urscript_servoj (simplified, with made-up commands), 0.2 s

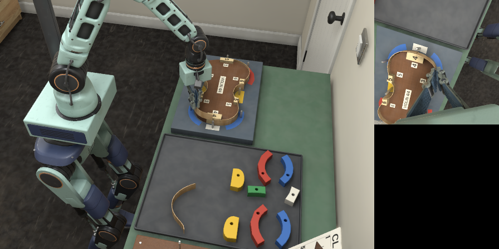R joints -14 22 11 123 -7 36 87, 395 158 101, 1 0 -100, -84 -54 -1, 1. Torso joints 407. Base. Camera 578 -859 1150, -14 65 -75, 98 20 0
servoj([-0.2464, 0.3801, 0.1854, 2.1415, -0.1167, 0.6218, 1.5193])
rq_move(252)
set_torso([0.407])
set_base([0.000, 0.000, 0.0000])

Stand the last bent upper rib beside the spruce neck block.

servoj([-0.2249, 0.3938, 0.2111, 2.1447, -0.1411, 0.6076, 1.5414])
rq_move(255)
